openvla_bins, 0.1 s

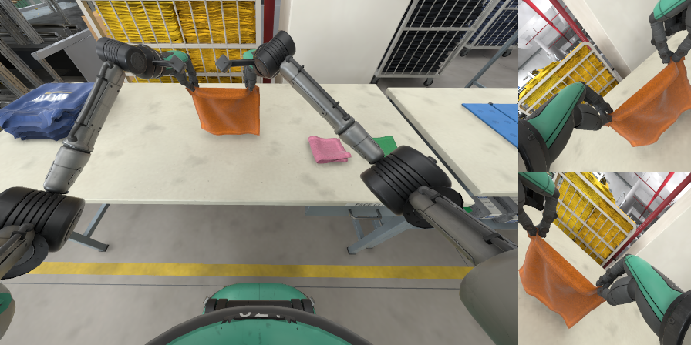R -29 -280 548, -11 24 96, -23 -95 21, 0, tips 14 37 124, 24 50 126, 6 51 125, -10 43 56, -22 42 51. L -210 -278 549, 11 25 96, -23 95 -22, 0, tips 14 -39 125, 24 -50 125, 6 -50 125, -10 -43 56, -22 -42 51. Base. Head 0 45. Camera 1282, 0 -61 -79

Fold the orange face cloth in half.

128 136 130 127 129 127 0 128 128 128 128 128 128 128 128 128 128 128 128 128 128 128 128 136 130 127 127 129 0 128 128 128 128 128 128 128 128 128 128 128 128 128 128 128 128 128 128 128 128
